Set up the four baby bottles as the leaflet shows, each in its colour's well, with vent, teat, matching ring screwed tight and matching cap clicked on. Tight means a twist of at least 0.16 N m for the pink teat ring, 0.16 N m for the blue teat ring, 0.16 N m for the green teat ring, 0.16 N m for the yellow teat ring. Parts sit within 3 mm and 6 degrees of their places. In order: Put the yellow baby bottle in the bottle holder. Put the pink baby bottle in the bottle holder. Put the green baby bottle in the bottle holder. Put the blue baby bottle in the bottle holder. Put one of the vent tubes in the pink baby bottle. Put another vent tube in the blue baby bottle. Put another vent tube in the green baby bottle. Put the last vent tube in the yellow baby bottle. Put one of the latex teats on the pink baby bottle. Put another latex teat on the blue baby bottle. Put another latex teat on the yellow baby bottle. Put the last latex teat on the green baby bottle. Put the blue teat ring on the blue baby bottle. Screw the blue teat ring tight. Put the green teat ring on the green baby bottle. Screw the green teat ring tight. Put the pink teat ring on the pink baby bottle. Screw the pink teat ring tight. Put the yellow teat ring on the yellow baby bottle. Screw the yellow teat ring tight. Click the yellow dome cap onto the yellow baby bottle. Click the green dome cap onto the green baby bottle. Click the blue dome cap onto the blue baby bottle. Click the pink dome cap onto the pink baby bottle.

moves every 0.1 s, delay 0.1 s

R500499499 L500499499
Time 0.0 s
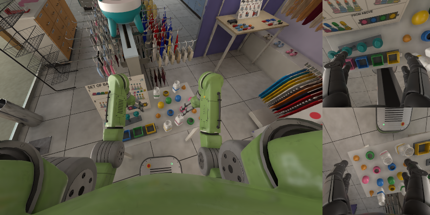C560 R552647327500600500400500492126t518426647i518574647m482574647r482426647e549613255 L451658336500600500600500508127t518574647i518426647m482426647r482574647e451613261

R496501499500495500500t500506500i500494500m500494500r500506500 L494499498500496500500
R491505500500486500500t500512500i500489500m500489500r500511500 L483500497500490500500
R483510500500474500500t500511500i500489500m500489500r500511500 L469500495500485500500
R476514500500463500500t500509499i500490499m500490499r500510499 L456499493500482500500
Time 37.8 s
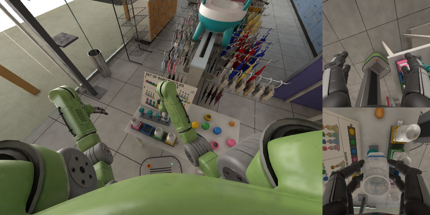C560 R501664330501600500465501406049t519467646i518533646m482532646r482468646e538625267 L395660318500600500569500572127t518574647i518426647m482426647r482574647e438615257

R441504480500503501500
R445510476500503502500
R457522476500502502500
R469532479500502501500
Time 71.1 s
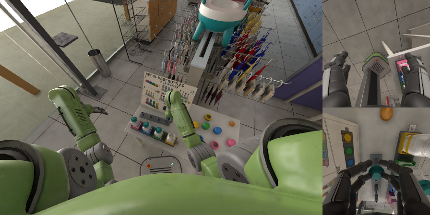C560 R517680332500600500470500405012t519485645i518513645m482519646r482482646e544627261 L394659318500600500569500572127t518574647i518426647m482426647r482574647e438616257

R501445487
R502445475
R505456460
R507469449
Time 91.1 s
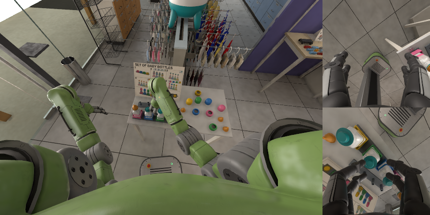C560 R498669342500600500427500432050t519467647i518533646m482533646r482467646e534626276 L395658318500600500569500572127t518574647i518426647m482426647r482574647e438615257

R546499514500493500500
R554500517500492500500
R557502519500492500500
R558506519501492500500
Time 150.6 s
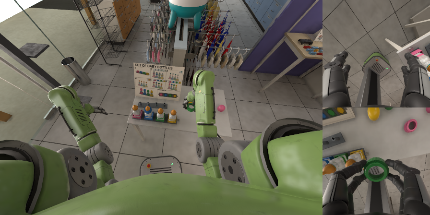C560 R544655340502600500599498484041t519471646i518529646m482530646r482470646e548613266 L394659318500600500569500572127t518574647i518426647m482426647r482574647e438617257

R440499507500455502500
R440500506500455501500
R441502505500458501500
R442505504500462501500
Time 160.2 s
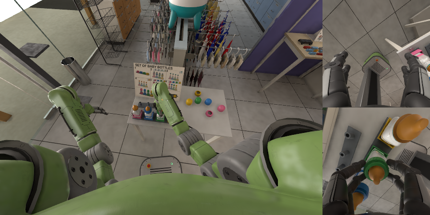C560 R499681345500600500534500406047t518468647i518532647m482530647r482469647e534629277 L395659318500600500569500572127t518574647i518426647m482426647r482574647e438617257

R501500499500551500500t500509498i500489497m500492498r500510497
R501500499500555500500t500511498i500487497m500489497r500513497
R501500499500556500500t500510498
R501500499500556501500
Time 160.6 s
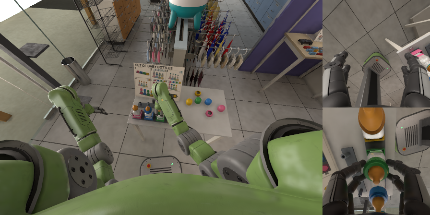C560 R499681345500600500461500408044t518470647i518530647m482529646r482470646e534631277 L395659318500600500569500572127t518574647i518426647m482426647r482574647e438617257

R501500499500557500500
R501500498500557500500
R500500499500556500500
R501500499500556500500
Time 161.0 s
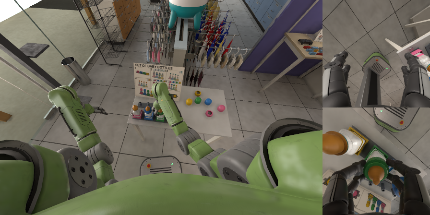C560 R499681345500600500402500478044t518470647i518530647m482529646r482470646e534634277 L395659318500600500569500572127t518574647i518426647m482426647r482574647e438617257

R501500499500556500500
R501500499500556501500e501498500 Le500501501
R501500499500557501500
R501500499500556500500
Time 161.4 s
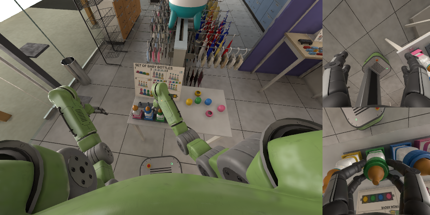C560 R499682345500600500419500558044t518470647i518530647m482529646r482471646e534635277 L395660318500600500569500572127t518574647i518426647m482426647r482574647e438618257

R501500499500556500500
R501500499500556500500
R501500499500554500500
R500500499500546500500
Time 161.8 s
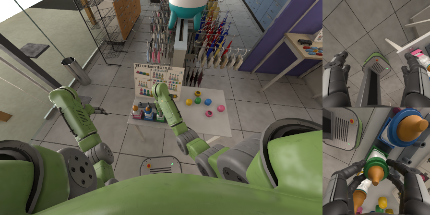C560 R499682345500600500478500598044t518470647i518530647m482529646r482471646e534636278 L395660318500600500569500572127t518574647i518426647m482426647r482574647e438618257

R500500498500535500500
R501500498500519500500
hold
hold
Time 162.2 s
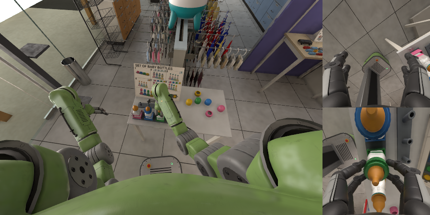C560 R499682345500600500521500598044t518470647i518530647m482529646r482471646e534637278 L395660318500600500569500572127t518574647i518426647m482426647r482574647e438618257

R501499499t500506498i500491498m500492498r500508498
Rt500502500i500497500m500497500r500503500
Rt500499500i500501500m500501500r500499500
Rt500499500i500501500m500501500r500499500
R500499499t500498500i500501500m500502500r500498500
R500499499500498500500t500498500i500502500m500502500r500498500
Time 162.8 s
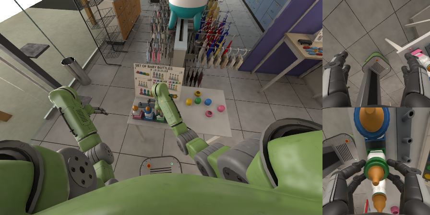C560 R499682345500600500520500598048t518469647i518532647m482531646r482469647e534637278 L395660318500600500569500572127t518574647i518426647m482426647r482574647e438618257

R501499499500487500500t500496500i500504500m500504500r500496500
R501499499500474500500
R501499499500459500500i500502500m500502500
R501500499500448500500
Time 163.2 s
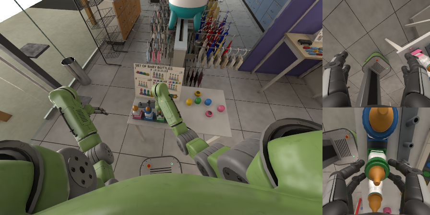C560 R499682344500600500483500599055t518465647i518536647m482535646r482465647e534636277 L395660318500600500569500572127t518574647i518426647m482426647r482574647e438618257

R501499500500443500500
R501499500500442500500
R500499499500442501500
R501500499500443500500
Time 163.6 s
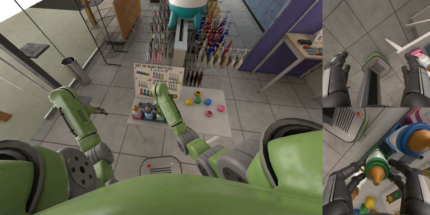C560 R499682345500600500421500561055t518465647i518536647m482535646r482465647e534635277 L395660318500600500569500572127t518574647i518426647m482426647r482574647e438618257

R501500499500443500500m500501500
R501499499500442500500
R501499499500442500500
R501499500500443500500
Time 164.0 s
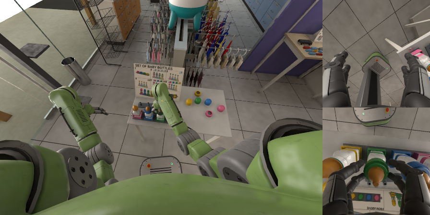C560 R499682345500600500402500480055t518465647i518536647m482535646r482465647e534633277 L395660318500600500569500572127t518574647i518426647m482426647r482574647e438618257

R501500499500443500500
R501500499500442500500
R500499499500442500500
R501499499500443500500
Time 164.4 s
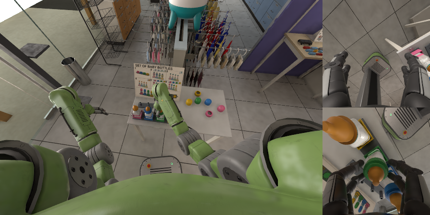C560 R499682345500600500452500412055t518465647i518536647m482535646r482465647e534631277 L395660318500600500569500572127t518574647i518426647m482426647r482574647e438618257

R501499499500443500500
R501499499500444500500
R501500499500453500500
R501499499501465501500
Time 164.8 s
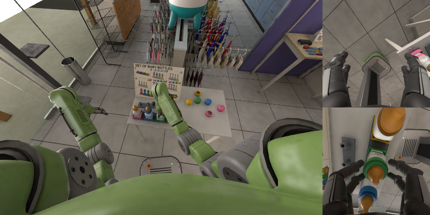C560 R499682345500600500532499405055t518465647i518536647m482535646r482465647e534629277 L395660318500600500569500572127t518574647i518426647m482426647r482574647e438618257

R501499499500481501500
hold
R500500500500499500500
R501500499
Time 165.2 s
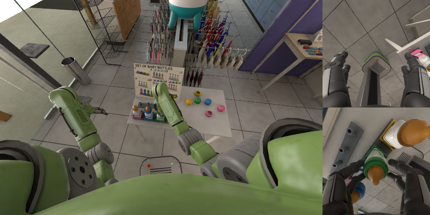C560 R499682345500600500554500416055t518465647i518536647m482535646r482465647e534629277 L395660318500600500569500572127t518574647i518426647m482426647r482574647e438618257

hold
Rt500503500i500497500m500497500r500503500
R501500499t500505500i500495500m500495500r500505500
Rt500505500i500495500r500505500
R501500500t500505500i500495500m500495500r500505500
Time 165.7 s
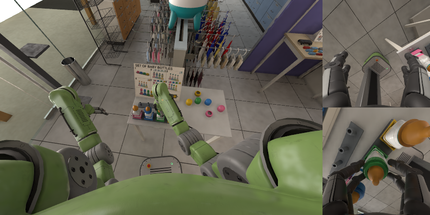C560 R499682345500600500554500416049t518468647i518533647m482533646r482468647e535629277 L395660318500600500569500572127t518574647i518426647m482426647r482574647e438618257

R501500500500503500500t500501500i500495500m500495500r500501500
R501500499500514500500t500502500i500498500m500499500r500502500
R501500499500527500500t500506498i500493498m500494498r500507498
R501500499501542500500t500510497i500489497m500489497r500513497
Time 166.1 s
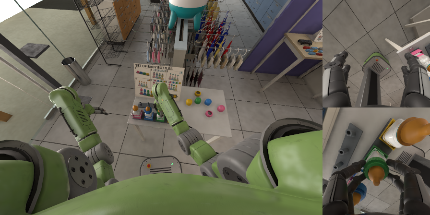C560 R499682345500600500541500409046t518469647i518531647m482530647r482469647e535629277 L395660318500600500569500572127t518574647i518426647m482426647r482574647e438618257

R501500499500552500500i500488497r500513497
R501500499500557500500
R501500499500558500500
R501500499500558500500
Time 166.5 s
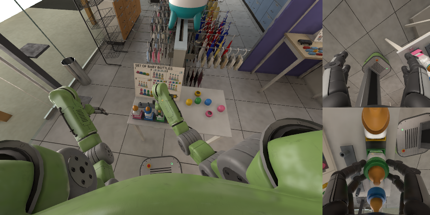C560 R499683345500600500456500410044t519470646i518530646m482529646r482471646e534632277 L395660318500600500569500572127t518574647i518426647m482426647r482574647e438618257

R501500499500558500500
R501500499500559500500
R501500499500559500500
R501500499500558500500
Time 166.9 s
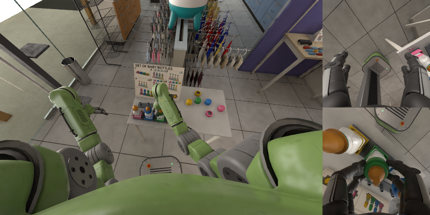C560 R499683345500600500406500466044t519470646i518530646m482530646r482471646e534634277 L395660318500600500569500572127t518574647i518426647m482426647r482574647e438618257

R501500499500558500500
R501500499500558500500
R501500499500558500500
R501500499500559500500
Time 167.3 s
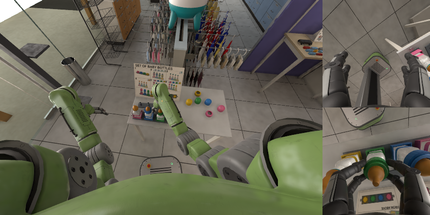C560 R499683345500600500413500549044t519470646i518530646m482530646r482471646e534636277 L395660318500600500569500572127t518574647i518426647m482426647r482574647e438618257

R500500499500557500500
R500500499500548500500
R501500499500536500500
R501499499500521500500
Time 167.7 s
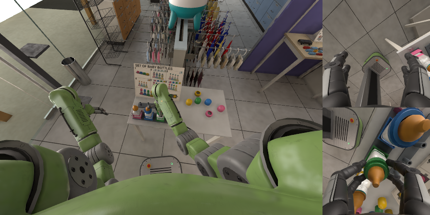C560 R499683345500600500470500595043t518471646i518529646m482530646r482471646e534637278 L395660318500600500569500572127t518574647i518426647m482426647r482574647e438618257

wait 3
Rt500504499i500494499m500494499r500505499
R501498499t500499500i500499500m500499500r500501500
Ri500501500m500501500r500499500
Rt500499500i500501500m500501500r500498500
